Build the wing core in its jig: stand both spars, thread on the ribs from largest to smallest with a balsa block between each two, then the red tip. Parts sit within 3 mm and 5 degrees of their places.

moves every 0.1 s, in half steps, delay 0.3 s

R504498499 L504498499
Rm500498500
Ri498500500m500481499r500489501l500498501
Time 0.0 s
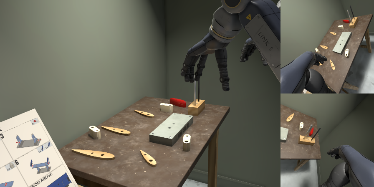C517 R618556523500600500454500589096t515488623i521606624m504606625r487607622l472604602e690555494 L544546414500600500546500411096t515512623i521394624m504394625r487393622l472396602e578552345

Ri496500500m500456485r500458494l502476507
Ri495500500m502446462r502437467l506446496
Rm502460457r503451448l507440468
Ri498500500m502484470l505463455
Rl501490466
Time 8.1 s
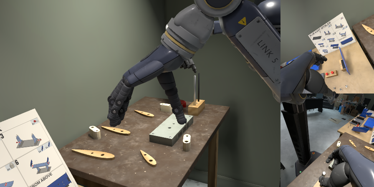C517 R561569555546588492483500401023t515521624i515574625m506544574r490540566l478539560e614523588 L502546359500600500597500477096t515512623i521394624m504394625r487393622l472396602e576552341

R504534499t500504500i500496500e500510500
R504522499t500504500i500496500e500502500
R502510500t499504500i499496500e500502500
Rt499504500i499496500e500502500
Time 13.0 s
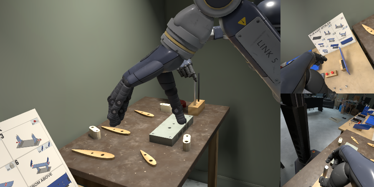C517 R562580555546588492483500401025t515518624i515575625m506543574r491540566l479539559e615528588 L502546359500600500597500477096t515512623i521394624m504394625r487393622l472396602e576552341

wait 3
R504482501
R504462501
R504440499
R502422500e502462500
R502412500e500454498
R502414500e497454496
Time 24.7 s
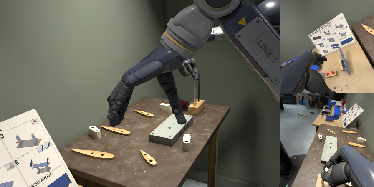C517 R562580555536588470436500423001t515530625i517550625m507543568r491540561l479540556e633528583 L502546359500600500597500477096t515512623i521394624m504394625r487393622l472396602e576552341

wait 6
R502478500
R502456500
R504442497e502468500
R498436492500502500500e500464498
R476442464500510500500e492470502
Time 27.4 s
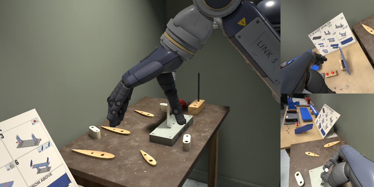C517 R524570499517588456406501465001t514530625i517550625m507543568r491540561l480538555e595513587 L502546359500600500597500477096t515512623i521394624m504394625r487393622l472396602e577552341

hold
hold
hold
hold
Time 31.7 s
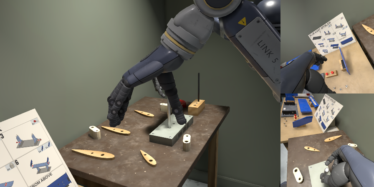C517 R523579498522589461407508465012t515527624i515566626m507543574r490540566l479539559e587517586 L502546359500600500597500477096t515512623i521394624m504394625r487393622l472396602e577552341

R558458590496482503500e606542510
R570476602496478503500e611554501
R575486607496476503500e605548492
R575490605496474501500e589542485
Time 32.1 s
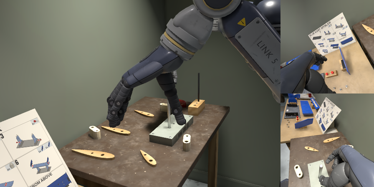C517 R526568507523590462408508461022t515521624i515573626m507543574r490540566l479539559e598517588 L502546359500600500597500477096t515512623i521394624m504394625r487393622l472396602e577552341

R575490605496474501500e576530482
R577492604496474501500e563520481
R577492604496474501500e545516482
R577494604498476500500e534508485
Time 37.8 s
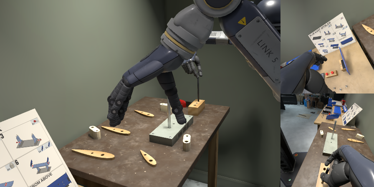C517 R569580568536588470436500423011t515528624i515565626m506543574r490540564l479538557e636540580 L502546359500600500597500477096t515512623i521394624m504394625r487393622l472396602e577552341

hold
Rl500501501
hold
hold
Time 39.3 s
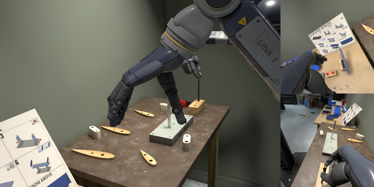C517 R569580569536588470436500423005t515531624i515561626m506543574r490540566l479539559e636540581 L502546359500600500597500477096t515512623i521394624m504394625r487393622l472396602e577552341

Rt499505500i500494499
Rt500503499
Rt500507497i501492496m501500498r500500498l500500499
Rt501512495i502488495m501500497r500500497l501500497
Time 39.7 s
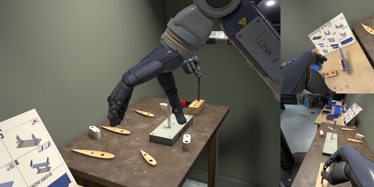C517 R569580568536588470436500423000t515535625i517555627m506543574r490540566l479539559e636540581 L502546359500600500597500477096t515512623i521394624m504394625r487393622l472396602e577552341

Rm500500497
Rm500500497r500500497l501501497
Rt502511497m500500497r500500497
Rm500500497l500500498
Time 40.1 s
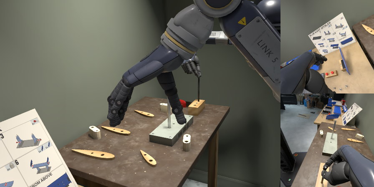C517 R569580569536588470436500423000t515536624i516554625m507543572r490540564l479539557e636540581 L502546359500600500597500477096t515512623i521394624m504394625r487393622l472396602e577552341

Rm500500497r500500497l500500498
Rl501498499
Rl501499500
hold
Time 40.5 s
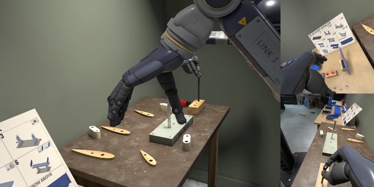C517 R569580568536588470436500423000t515536624i516554626m506543568r491540561l479540555e636540581 L502546359500600500597500477096t515512623i521394624m504394625r487393622l472396602e577552341

hold
Rl501499500
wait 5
R502480500
R502460500
R502448500e503474504
R501444494e497466507
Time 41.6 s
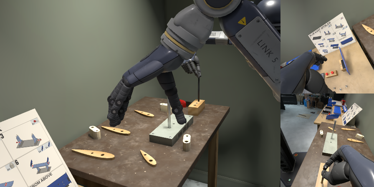C517 R569578569536588470436500423000t515536624i516554626m506543567r491540559l480538554e636539581 L502546359500600500597500477096t515512623i521394624m504394625r487393622l472396602e577552341

R484444473e491472508
R466448446e482480510
R451466422e468484515
R440488410e457494517
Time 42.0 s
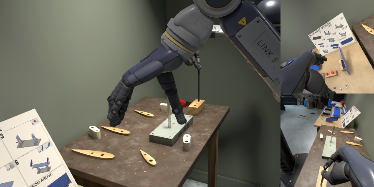C517 R568568567536588470436500423000t515536624i516554626m506543567r491540559l480538554e636534582 L502546359500600500597500477096t515512623i521394624m504394625r487393622l472396602e577552341

R437498405e446502517
R437502405e438502517
R437506405e432502516
R437506403e423500514
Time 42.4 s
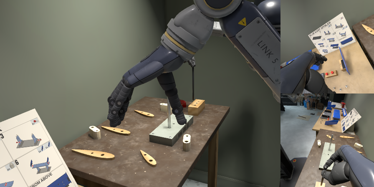C517 R556562550537588471437501423000t515536624i516554626m506543567r491540559l480538554e629531585 L502546359500600500597500478096t515512623i521394624m504394625r487393622l472396602e577552341

R437508403e414494510
R438510407e411496504
R444514416e416496499
R452520428e427502495
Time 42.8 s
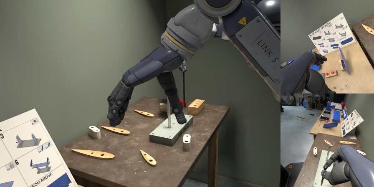C517 R542563529537588471437501423000t515536624i516554626m506543567r491540559l480538554e613531588 L502546359500600500597500477096t515512623i521394624m504394625r487393622l472396602e577552341

R470526453e452510494
R485526477e474510495
R494518493
hold
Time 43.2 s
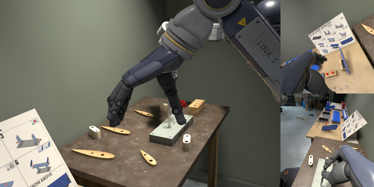C517 R531567511537588470437501423000t515536624i516554626m506543567r491540559l480538554e594530588 L502546359500600500597500477096t515512623i521394624m504394625r487393622l472396602e577552341

hold
hold
R502508500500500502500
R502516498
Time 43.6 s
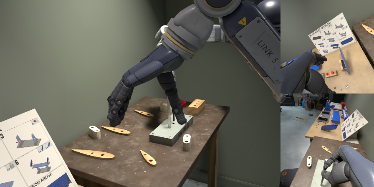C517 R529570509536588470436500423000t515536624i516554626m506543567r491540559l480538554e591531587 L502546359500600500597500477096t515512623i521394624m504394625r487393622l472396602e577552341

R502514498
R502510500
R502508502
R502508502
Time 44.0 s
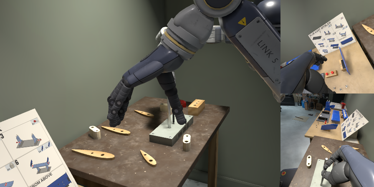C517 R529572509536589470436500423000t515536624i516554626m506543567r491540559l480538554e591532587 L502546359500600500597500477096t515512623i521394624m504394625r487393622l472396602e577552341

hold
hold
hold
R502512502
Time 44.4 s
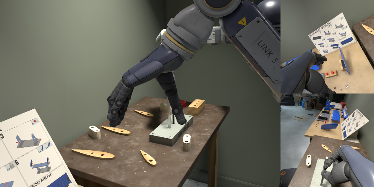C517 R529574509536589470436500423000t515536624i516554626m506543567r491540559l480538554e591533587 L502546359500600500597500477096t515512623i521394624m504394625r487393622l472396602e577552341

R502524502
R502526502
R502520500
R502512500
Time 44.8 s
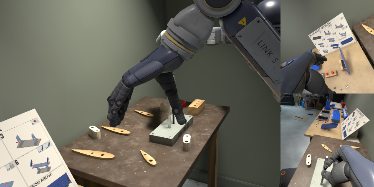C517 R529576509536589470436500423000t515536624i516554626m506543567r491540559l480538554e591534587 L502546359500600500597500477096t515512623i521394624m504394625r487393622l472396602e577552341

hold
hold
Rt501508498i501491497l499500500
Rt500503499i500497499l499500500
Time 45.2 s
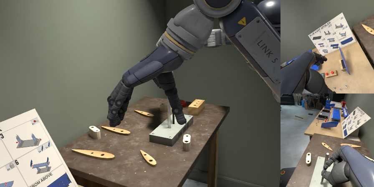C517 R529580509536589470436500423000t515536624i516554626m506543567r491540559l480538554e591537587 L502546359500600500597500477096t515512623i521394624m504394625r487393622l472396602e577552341

R502500502498500502500t500499500i500501500l501500500
Rt500498500i500502500l501500500e504498501
R504500501500500500500t500497500i499503500
Rt500496500i499504500
R502498500t500494500i499508500m500500502r500500502l500500502
Rt500497500m500500505l500501504
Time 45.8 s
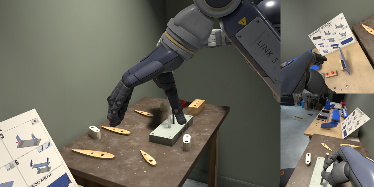C517 R529580509535589470436499423001t515534624i516556626m506543567r491540559l480538554e592537587 L502546359500600500597500477096t515512623i521394624m504394625r487393622l472396602e577552341

Rm500500505r499501504
Rm500500505r499500504l500500502
Rm500500502r500500504l500500502
Rm500500502r500500502
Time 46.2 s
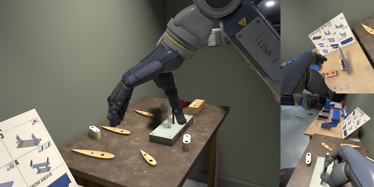C517 R529579509535589470436499423009t515529624i515563626m506543571r490540561l479538557e591536587 L502546359500600500597500477096t515512623i521394624m504394625r487393622l472396602e577552341

Rr500500502l500501501
Rl500501501
hold
hold
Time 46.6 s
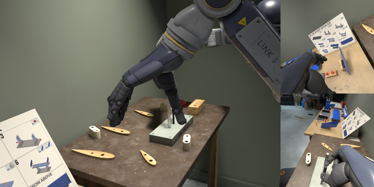C517 R529579509535589470436499423009t515529624i515564626m507543574r490540565l479538559e591536587 L502546359500600500597500477096t515512623i521394624m504394625r487393622l472396602e577552341

Li499500500m500507500r500502500
Li497500500m500533494r500520501l501508504
Li495500500m501555473r501552487l503537506
Lm502549457r502561457l507561486
Li497500500m502526462r502540448l506552460
Lr502512463l504525456
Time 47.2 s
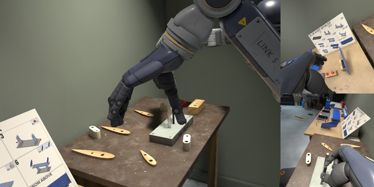C517 R529579509535589470436499423009t515529624i515564626m507543574r490540566l478539560e591536587 L502546359500600500597500477096t515512623i520394624m504407625r488400622l472398603e577552341

Lm500503492r501501488l500503475
Lm500501494r500500498l500500492
R502496502t500497500i500504500 L501500504t500496501i500508501m500500496r500500497l500499495
R499480504t500488500i500512500 L492510520504492499500t500488501i500516501
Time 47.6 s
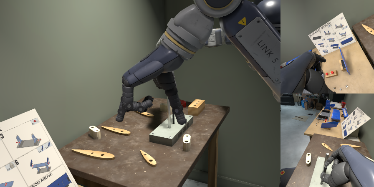C517 R529579509535589470436499423009t515529624i515564626m507543574r490540566l478539560e591536587 L502546359500600500597500478071t515512623i515395624m506456580r490460571l479462571e577552341

R494464511t500482500i500518500 L482524543508482498500t500487501i500514501
R487466537500498502500 L471540567512472500500t500488500i500506500
R485480566500496502500e509492502 L463550585516466499500t500495501i500506501r500500499
R486510589500494500500e511500502 L459554596516462501500t500484501i501518500m500500497r500500497l501500498
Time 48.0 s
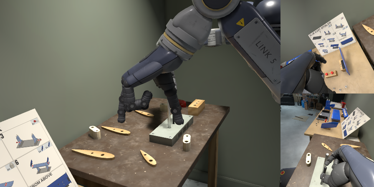C517 R529578509535589470436499423016t515525624i515569626m507543574r490540566l478539560e591536587 L501547361501600501598500480061t515507624i515404625m506457574r490460567l478461560e576552341

R486538601502492500500e506516499 L459554598517460503500t500494500i500505500m500500499r500500499l501500500
R489554602502492502500e505528497 L461556598519460502500t500485499i500510499m500500498r500500498l500500498
R490558600502492502500e499522496 L461556596519462504500t500507499i500489500m500500502r500500502l500500501
R492558598502492502500e487520495 L461556596518460507500i500490500
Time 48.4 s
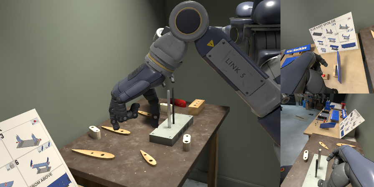C517 R525574522535589471438499421037t515511624i515583626m507543574r490540566l479539560e593534587 L493557378500599512600500504041t515493625i515418626m506457574r490460565l479461559e569559345

R492552590502492502500e480516494 L461556596516460507500
R494540569502494502500e478512494 L461558596516460507500
R495528546e483506495 L459558596516460509500
R499514523 L461556596515460511500
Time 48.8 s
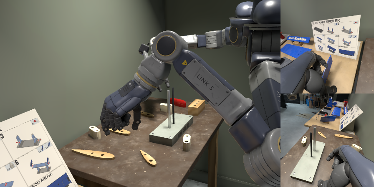C517 R522587545536590474443499418037t515510624i515583626m507543574r490540566l479539560e593540587 L483570400492597525594500534040t515491625i515414626m506457574r490460566l479461559e559568353

R501502506502498500500 L463556596515460513500
L461556598513460514500
L461558598513460514500e447518589
R502498498 L461558598512460516500e449510590
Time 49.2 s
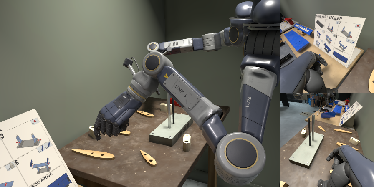C517 R521594556536590476445499416037t515510624i515583626m507543574r490540566l479539560e590541586 L472584425475592531578500563046t515495624i515412626m506457575r490460566l479461559e543577372

L461560596510460516500e453504598
L464564591509464514500e462500600
L469566578509468512500e473496594
L480560549506478509500e487498566
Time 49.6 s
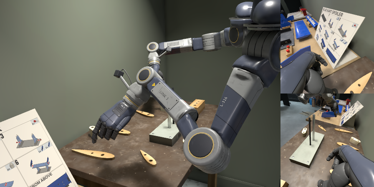C517 R521593556537590477446500416037t515510624i515583626m507543574r490540566l479539560e590541586 L462597447457585529555500583046t515495624i515412626m506457575r490460566l479461559e532580392

L490548520503490505500
L496526503
hold
L502498498
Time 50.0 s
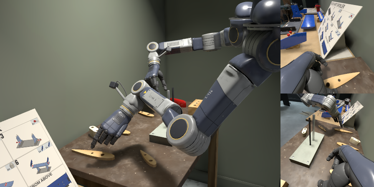C517 R521593557537590476446500416037t515510624i515583626m507543574r490540566l479539560e590541586 L456610461445581522538500592046t515495624i515412626m506457575r490460566l479461559e529580406

hold
hold
hold
R501498496 L501498496
hold
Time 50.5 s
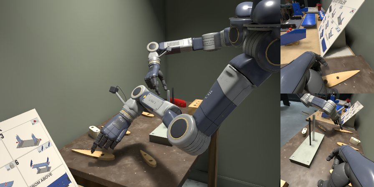C517 R521593556537590476446500416037t515510624i515583626m507543574r490540566l479539560e590541586 L456613462444580522537500593046t515495624i515412626m506457575r490460566l479461559e529580407

L501498496
hold
hold
hold
L500520498t500494500i500504500
